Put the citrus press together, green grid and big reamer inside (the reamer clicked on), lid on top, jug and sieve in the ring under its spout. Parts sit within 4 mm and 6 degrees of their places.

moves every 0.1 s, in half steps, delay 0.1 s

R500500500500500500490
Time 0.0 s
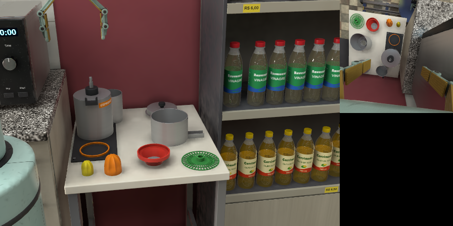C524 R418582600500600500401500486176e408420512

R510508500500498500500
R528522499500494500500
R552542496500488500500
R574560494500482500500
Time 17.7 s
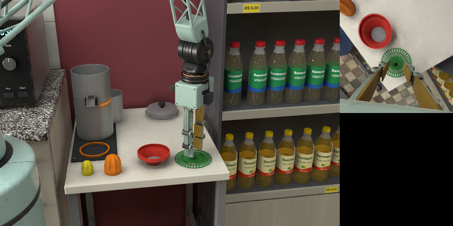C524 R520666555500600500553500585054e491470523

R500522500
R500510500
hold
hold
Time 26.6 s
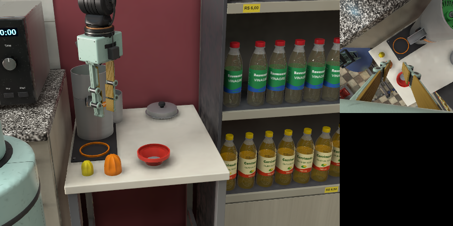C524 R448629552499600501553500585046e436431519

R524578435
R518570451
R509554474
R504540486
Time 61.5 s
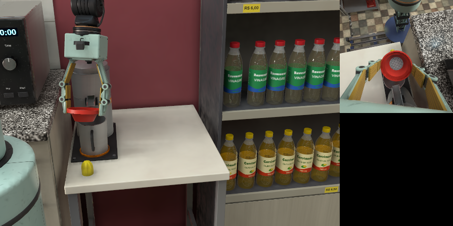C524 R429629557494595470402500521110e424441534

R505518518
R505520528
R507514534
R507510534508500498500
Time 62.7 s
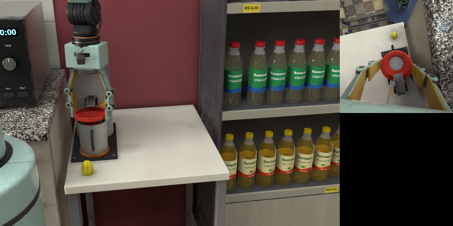C524 R432639569500600498402500521110e424442535

R500522500
hold
hold
R500504500
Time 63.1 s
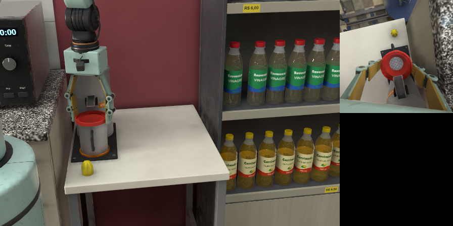C524 R432642569500600500402500521110e425444537

hold
R500504500500500500516
hold
hold
R500502500
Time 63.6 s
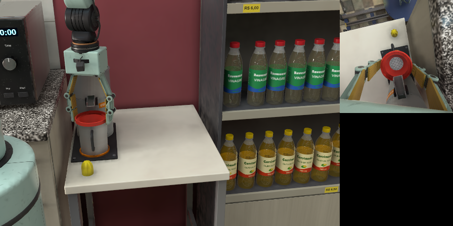C524 R432642569500600500402500521126e425444537

hold
hold
R500496500
R500480500
R500458498
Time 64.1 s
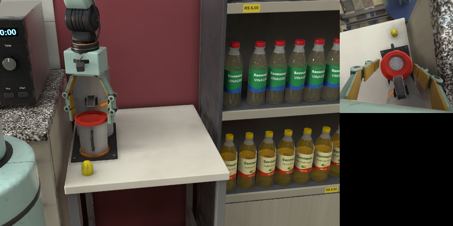C524 R432642569500600500402500521127e425443536

R502430486
R505412472
R507408458
R506418452
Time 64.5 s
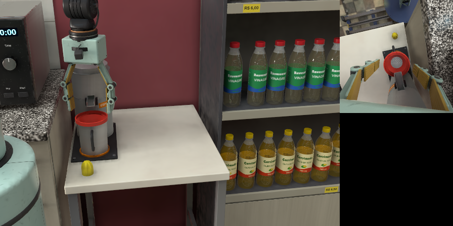C524 R432629566500600501402500521127e423434527

R505440460498500500500
R503460472
R502482486
hold
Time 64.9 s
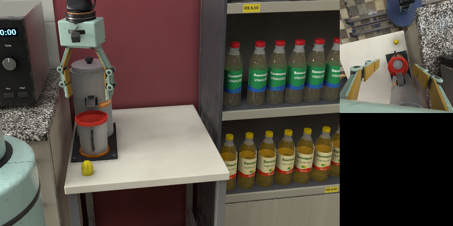C524 R433615558500600501402500521127e422422512

hold
hold
hold
hold
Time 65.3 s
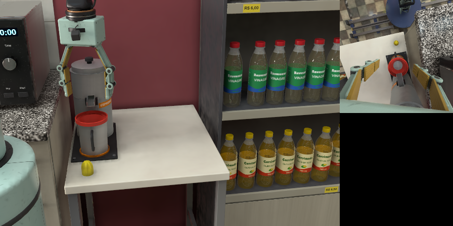C524 R433615558500600500402500520127e422422512

hold
hold
hold
hold
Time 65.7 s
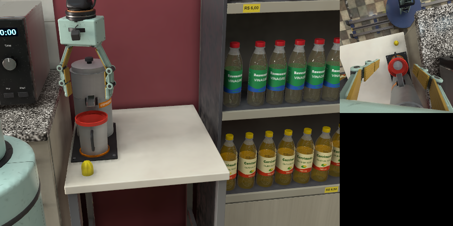C524 R433615558500600500402500520127e422422512

hold
hold
hold
hold
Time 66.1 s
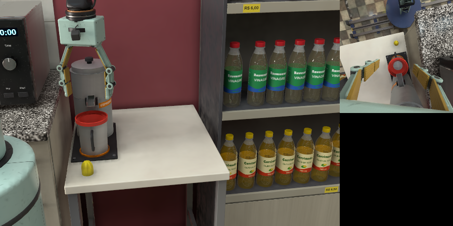C524 R433615558500600500402500521127e422422512

done
